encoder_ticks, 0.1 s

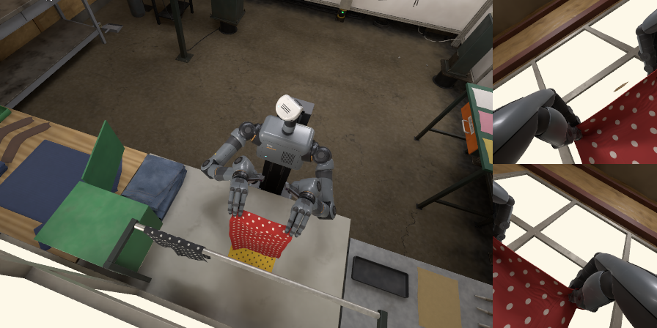R joints 64 35 -25 113 -2 -61 51, 632 -60 1431, 92 20 -34, 33 7 94, 0, tips 14 43 123, 24 50 125, 6 52 126, -13 48 121. L joints 58 32 -15 117 -2 -65 40, 626 133 1429, 93 -9 -35, -35 3 -94, 0, tips 14 -40 124, 24 -49 125, 6 -49 126, -13 -48 121. Torso joints 643. Base. Camera 924 36 2290, -50 -14 -86, -35 93 5
2774,2450,1760,3333,2028,1349,2627,0,14,43,123,24,50,125,6,52,126,-13,48,121,2703,2413,1882,3378,2029,1304,2499,0,14,-40,124,24,-49,125,6,-49,126,-13,-48,121,643,0,0,2048

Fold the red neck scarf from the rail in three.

2774,2451,1761,3335,2029,1348,2626,0,23,81,101,22,25,111,6,37,117,-12,48,121,2703,2413,1883,3380,2030,1303,2499,0,23,-80,101,22,-24,111,6,-35,117,-13,-47,121,643,0,0,2048
